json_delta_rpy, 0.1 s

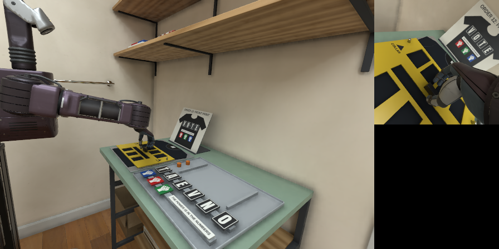R 506 115 845, -8 -2 -100, 95 31 -8, 33, tips 12 16 104, 17 61 105, 4 62 105, -11 62 102, -23 64 92. Camera 180 -808 1186, 53 82 -21, 84 -53 6

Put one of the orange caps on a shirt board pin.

{"arm": {"position": {"x": 0.7, "y": -0.2, "z": 10.0}}}
